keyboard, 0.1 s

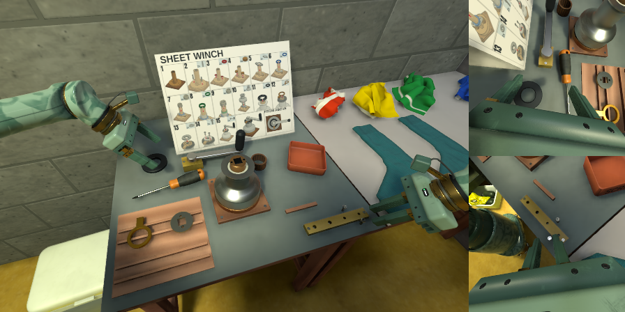R 327 456 259, -56 82 14, 24 1 97, 24. L -221 427 436, 58 81 9, 15 0 -99, 92. Base. Head 6 46. Camera 1296, 0 72 70, 100 0 0

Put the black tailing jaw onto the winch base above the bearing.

L> a15 f8 w7 e1
